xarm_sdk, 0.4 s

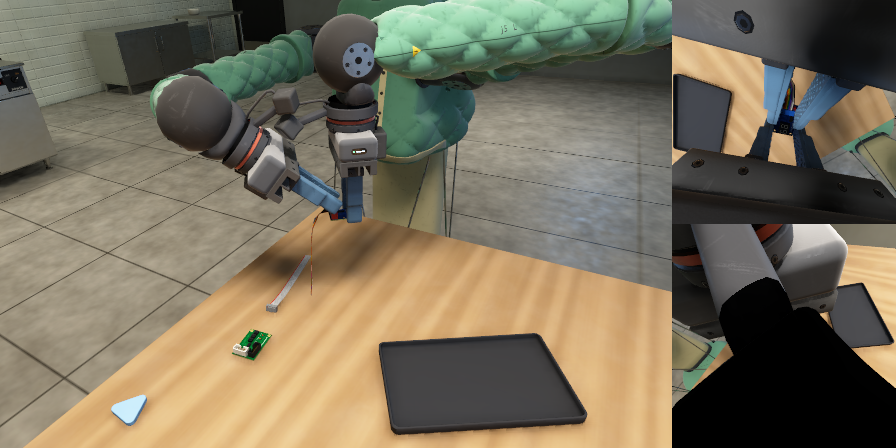R 801 334 173, -52 55 -65, 73 68 0, 16. L 778 354 155, 1 -1 -100, -73 -69 0, 27. Camera 1235 661 456, -69 -51 -51, -57 82 -4
right.set_servo_cartesian([801.2, 333.9, 173.1, -179.8, -49.5, 133.0])
right.set_gripper_position(127)
left.set_servo_cartesian([778.1, 354.2, 154.7, -179.7, -0.8, -46.6])
left.set_gripper_position(211)

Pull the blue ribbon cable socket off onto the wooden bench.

right.set_servo_cartesian([802.0, 333.3, 186.3, -179.9, -50.0, 133.2])
right.set_gripper_position(0)
left.set_servo_cartesian([778.0, 354.3, 150.2, -179.8, -0.3, -46.6])
left.set_gripper_position(137)
